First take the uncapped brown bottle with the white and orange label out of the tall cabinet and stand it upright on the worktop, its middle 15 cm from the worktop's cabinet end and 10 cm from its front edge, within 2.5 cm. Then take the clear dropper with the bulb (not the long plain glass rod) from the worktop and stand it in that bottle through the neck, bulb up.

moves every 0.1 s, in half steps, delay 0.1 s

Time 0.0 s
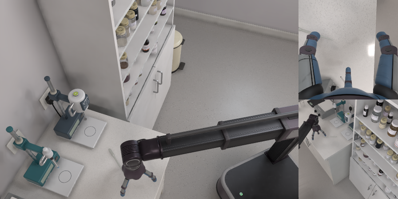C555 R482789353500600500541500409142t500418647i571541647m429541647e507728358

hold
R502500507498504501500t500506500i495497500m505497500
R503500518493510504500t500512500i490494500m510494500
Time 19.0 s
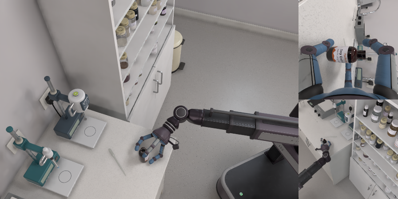C555 R492794381432526431440427532080t500452647i542524647m458524646e559778419

R500458500e500460500
R500442500e502448501
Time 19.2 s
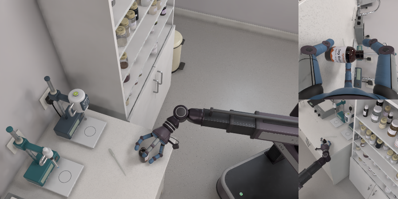C555 R492791381432526431440427532080t500452647i542524647m458524646e559775418

R500428500e502442501
R500426500e501440502
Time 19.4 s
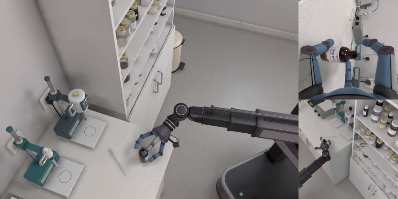C555 R492786381432525431440427532080t500452647i542524647m458524646e559771419

R500432500e502440501
R500434500e502440501
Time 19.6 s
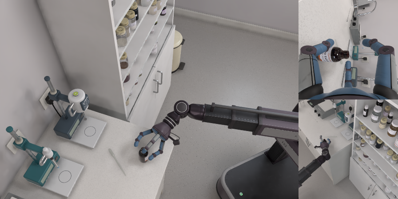C555 R492780381432524431441426533080t500452647i542524647m458524646e559766419

R500434500e500440500
R500434500e500440500
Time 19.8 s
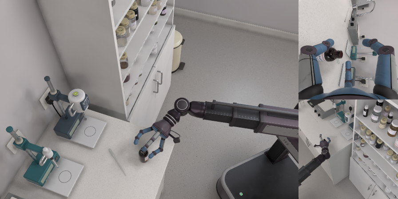C555 R492776381432524431441426533080t500452647i542524647m458524646e559761419

R500434500e500440500
R500436500e500440500
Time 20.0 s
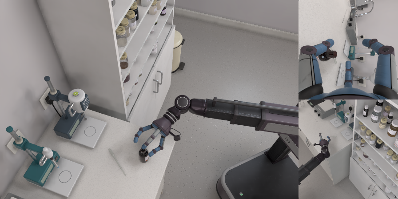C555 R492770381432524431441426533080t500452647i542524647m458524646e559756419

R500434500e500440500
R500440500e500440500
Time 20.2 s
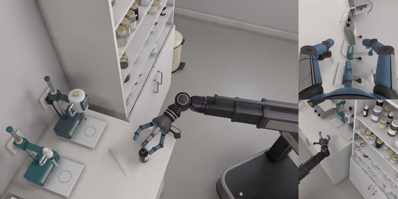C555 R492766381432524431441426533080t500452647i542524647m458524646e559751419

R500450500e498442499
R500466500e498460499
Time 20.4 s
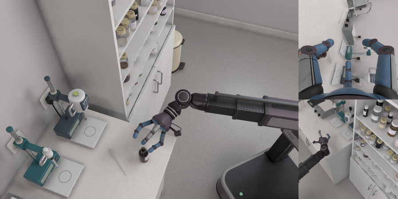C555 R492761381432525431440427533080t500452647i542524647m458524646e559746419

hold
hold
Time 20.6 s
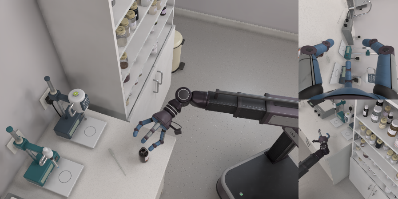C555 R492759381432526431440427532080t500452647i542524647m458524646e559743418

hold
hold
R496506501496502493500t500506500i495497500m505497500
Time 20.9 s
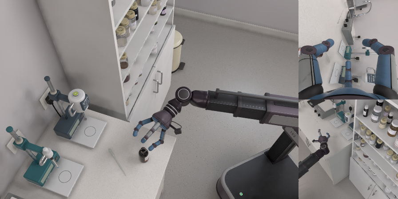C555 R492759381432526431440427532080t500452647i542524647m458524646e559743418

R491512502493506483500t500511500i490494500m510494500
R484520504487510473500t500512500i490494500m510494500
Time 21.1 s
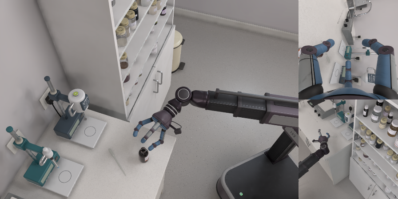C555 R492760381432527432438429534070t500457647i538522647m462522647e558743418

R480524504482512463500t500513500i489494500m510494500
R475528505479514458500t500503499i497499499m502499499
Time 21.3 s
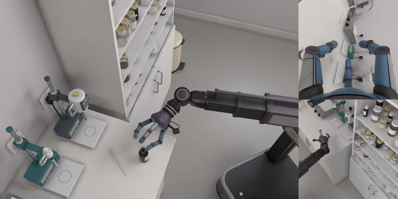C555 R490761382432530433433436539056t500465647i531518647m468518647e556743418

R475530505478516456500t500507498i492495498m508495498
R474530505480518456500t500503500i497498500m503498500
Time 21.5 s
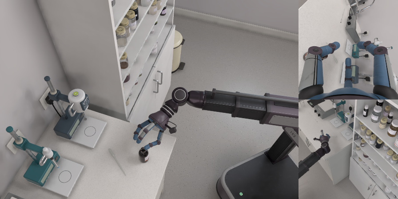C555 R488764382434534433428448545051t500467646i529517646m470517646e554743418

R475530505480520456500
R475530505480520456500t500501500i498499500m502499500
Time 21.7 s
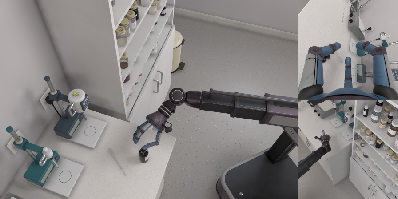C555 R486766382434538435425459552045t500470646i526515646m473515646e551743418

R475530507482522457500t500507498i490494497m510495497
R475530505481522459500t500499500i500500501m501500500
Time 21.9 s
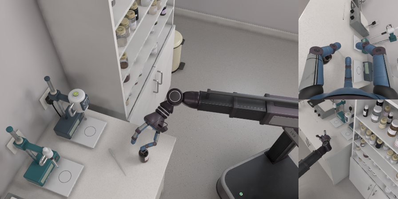C555 R484769383436542436424472558040t500472646i524514646m476514645e549743418

R474528505481524459500t500498501i502501501
R474528505481524459500m496502502
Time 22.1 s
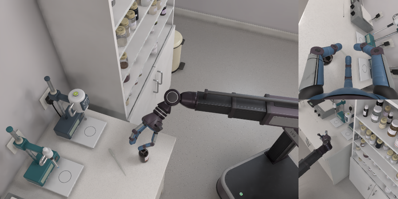C555 R482771383437546438425484564040t500471646i524514646m476514646e546743417

R473528507481526459500
R475528507481528459500
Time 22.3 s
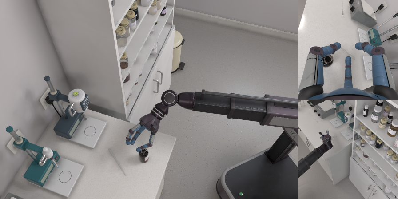C555 R480774384438550440429496570043t500470647i525515647m474515646e543743417

R475528505482528461500
R475526505482530461500
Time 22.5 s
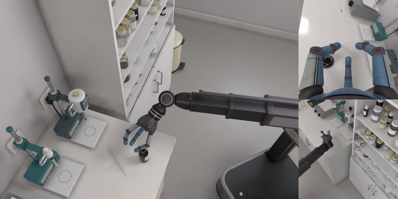C555 R478776384439554442435507575043t500470647i525515647m474515647e540743416

R475526505482530461500
R474526505482532463500
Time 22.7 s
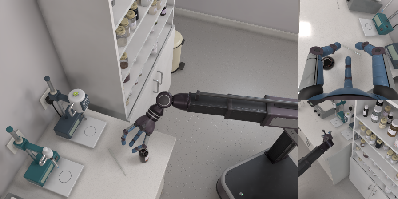C555 R476778385440557444442518580043t500470647i526515647m474515647e538743416

R474526505484532464500
R474524505484534464500
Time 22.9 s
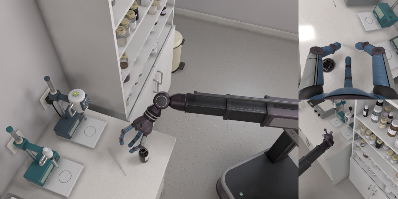C555 R474780385441561446452527583043t500470647i526515647m474515647e535743415

R475524505485534466500
R475524505485536466500
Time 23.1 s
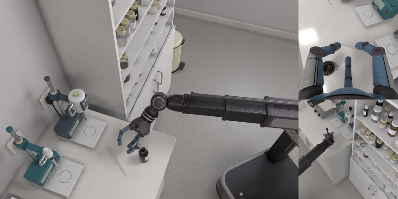C555 R472782386443564449463535586043t500470647i526515647m474515647e532743414

R475522505485536466500
R474522505485538466500
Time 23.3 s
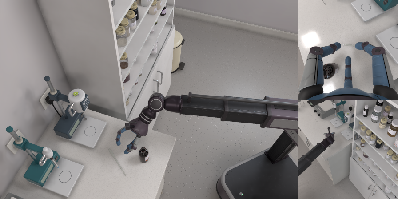C555 R470784386444567452475542587043t500470647i526515647m474515647e530743413

R474522505484538468500
R474520505486540469500
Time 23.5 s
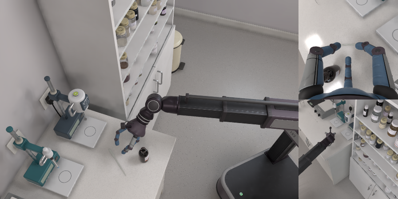C555 R468786387445570455489547587043t500470647i526515647m474515647e527743412

R475520505486540471500
R475520505488542471500
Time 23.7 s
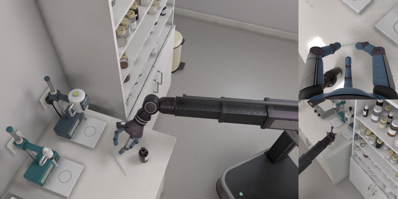C555 R466788387446573458503551586043t500470647i526515647m474515647e524743411

R475520507487542473500
R474518505487544473500
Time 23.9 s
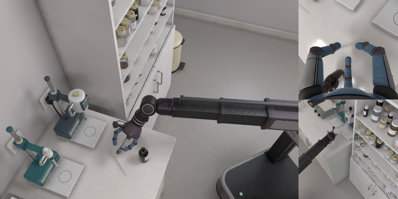C555 R464790388447576461516554583043t500470647i526515647m474515647e521743409

R474516505488544476500
R474516505488544476500
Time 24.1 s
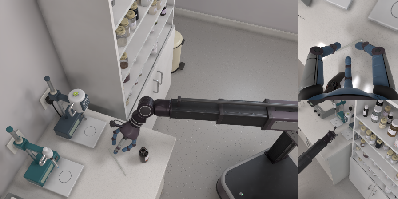C555 R462791388448578465530555578043t500470647i526515647m474515647e519743408

R474514505488544478500
R474514505488546478500
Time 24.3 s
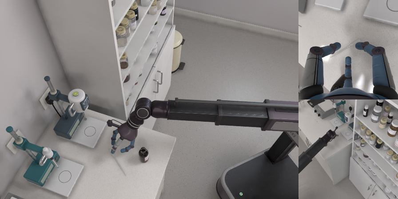C555 R460792389449580469543555572043t500470647i526515647m474515647e516743406

R474512505489546480500
R478512504491542483500
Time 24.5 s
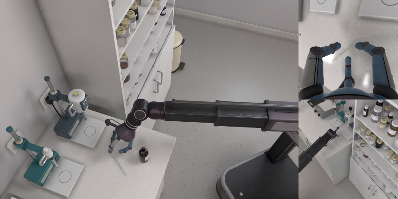C555 R458794389450582472555555563043t500470647i526515647m474515647e513743405

R480508504493534488500
R487506502495526490500
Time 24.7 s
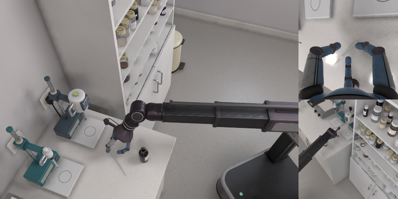C555 R456795390451584476564553556043t500470647i526515647m474515647e511743403

R491504502496518493500
R496502501497512495500
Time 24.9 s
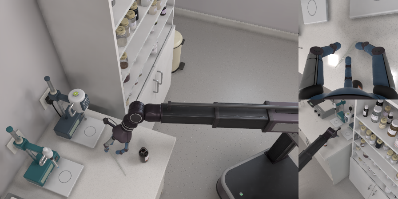C555 R455795390452585477568553551043t500470647i526515647m474515647e510743403

hold
R498502499
